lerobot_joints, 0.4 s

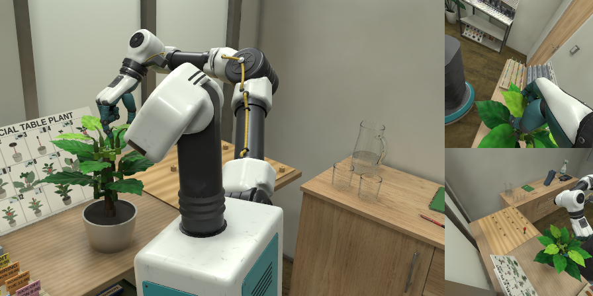R joints -14 130 73 -9 83 101, 447 -371 368, -15 7 -99, 44 90 0, 22, tips 16 20 124, 16 69 125, 6 44 65, -10 42 57, -22 41 52. Torso joints 273. Base. Camera -237 531 823, 37 -84 -40, -90 -43 6
{"j1.pos": -14.3, "j2.pos": 129.6, "j3.pos": 73.1, "j4.pos": -9.1, "j5.pos": 82.6, "j6.pos": 100.8, "grip.pos": 23, "thumb_x.pos": 15.6, "thumb_y.pos": 20.0, "thumb_z.pos": 123.8, "index_x.pos": 15.5, "index_y.pos": 68.9, "index_z.pos": 125.1, "middle_x.pos": 6.2, "middle_y.pos": 44.4, "middle_z.pos": 64.8, "ring_x.pos": -10.1, "ring_y.pos": 42.5, "ring_z.pos": 57.3, "little_x.pos": -21.8, "little_y.pos": 41.4, "little_z.pos": 52.0, "t1.pos": 272.7, "forward.pos": 0.0, "left.pos": 0.0, "turn_left.pos": 0.0}

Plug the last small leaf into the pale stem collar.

{"j1.pos": -13.3, "j2.pos": 127.7, "j3.pos": 74.8, "j4.pos": -10.0, "j5.pos": 80.3, "j6.pos": 101.0, "grip.pos": 7, "thumb_x.pos": 16.0, "thumb_y.pos": 24.9, "thumb_z.pos": 123.2, "index_x.pos": 16.1, "index_y.pos": 63.5, "index_z.pos": 124.3, "middle_x.pos": 6.2, "middle_y.pos": 44.5, "middle_z.pos": 64.8, "ring_x.pos": -10.2, "ring_y.pos": 42.7, "ring_z.pos": 57.2, "little_x.pos": -21.5, "little_y.pos": 41.5, "little_z.pos": 51.9, "t1.pos": 272.7, "forward.pos": 0.0, "left.pos": -0.1, "turn_left.pos": 0.0}
